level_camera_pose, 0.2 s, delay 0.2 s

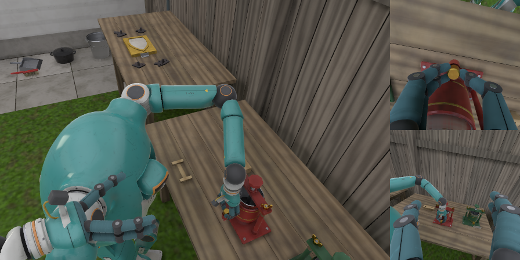R -102 458 273, 84 10 53, 54 -21 -82, 126, tips 0 -75 146, 12 74 147, -12 74 147. L 168 945 525, 0 100 -2, -52 2 85, 14, tips 0 16 145, 12 -16 146, -12 -16 146. Base. Camera 1794, 3 70 72, 100 -5 0
R475614318584510553554479418126t500500500i500500500m500500500 L542736381500600498448502585014t500500500i500500500m500500500 B500500500

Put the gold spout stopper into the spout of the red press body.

L542737381500600498448502585000t500490496i500510497m500508497
